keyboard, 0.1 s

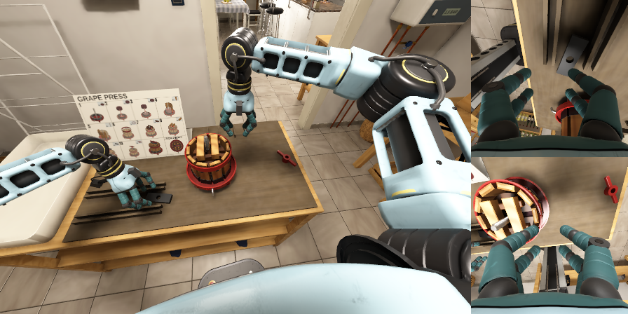R 8 343 385, -1 100 1, 100 1 1, 30, tips 19 -23 131, 19 23 131, -19 23 131, -19 -23 131. L -306 504 228, 25 96 -12, -17 16 97, 54, tips 19 35 131, 19 -35 131, -19 -35 131, -19 35 131. Base. Camera 1462, 0 79 62, 100 0 0

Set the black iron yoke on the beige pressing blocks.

R> d30 r4 s3 e3 L> d3 f6
